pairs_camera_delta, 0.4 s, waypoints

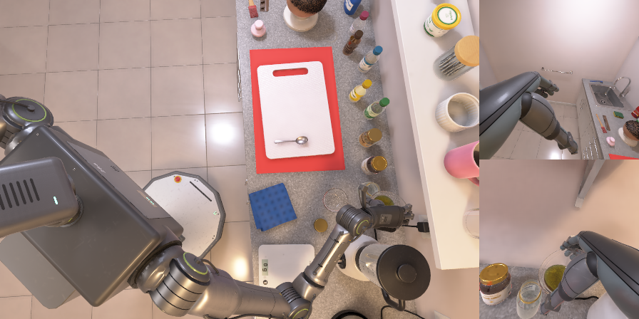R 525 156 1060, 35 -15 93, 93 20 -31, 114, tips 17 -15 146, 25 128 146, 3 121 149, -15 118 146, -33 115 126. L -408 -454 627, 55 -19 81, 43 90 -8, 114, tips 18 13 147, 25 -124 148, 5 -124 149, -15 -125 145, -33 -123 122. Camera 2133, 1 -18 -98

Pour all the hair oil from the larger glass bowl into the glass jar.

R: position x=-1 y=-11 z=+9 rotation rx=-8.1 ry=+1.3 rz=-1.6 grip=-8 thumb thumb_x=-2 thumb_y=+43 thumb_z=+5 index index_x=-7 index_y=-18 index_z=+4 middle middle_x=+5 middle_y=-31 middle_z=-1 ring ring_x=+2 ring_y=-5 ring_z=+1 little little_x=+0 little_y=+0 little_z=+0 | L: position x=+0 y=-1 z=+0 rotation rx=+0.0 ry=+0.1 rz=+0.0
